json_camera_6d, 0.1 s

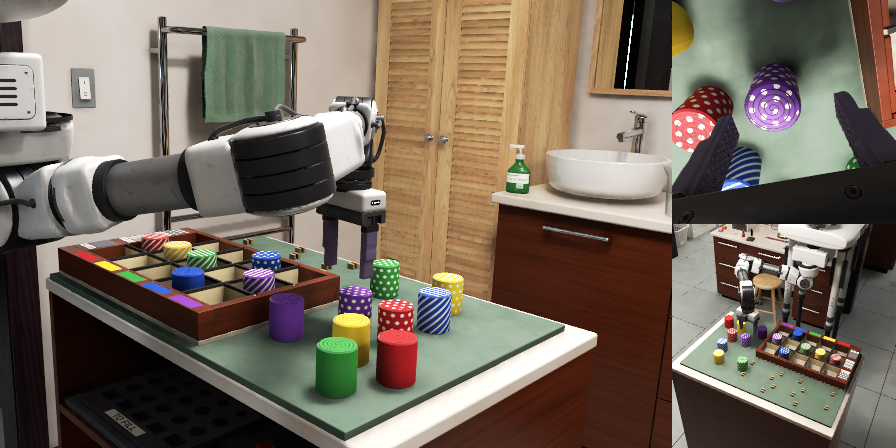R 19 62 1061, -3 98 22, -63 -19 75, 76. Base. Camera 405, 3 -98 -22
{"arm": {"position": [0.019, 0.062, 1.061], "rotation": [-0.774, 0.112, -0.623, -0.632, -0.189, 0.751], "gripper": 0.076}, "base": [0.000, 0.000, 0.000]}

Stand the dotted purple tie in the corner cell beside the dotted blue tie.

{"arm": {"position": [0.031, 0.073, 1.059], "rotation": [-0.767, 0.116, -0.631, -0.641, -0.188, 0.745], "gripper": 0.076}, "base": [0.000, 0.000, 0.000]}
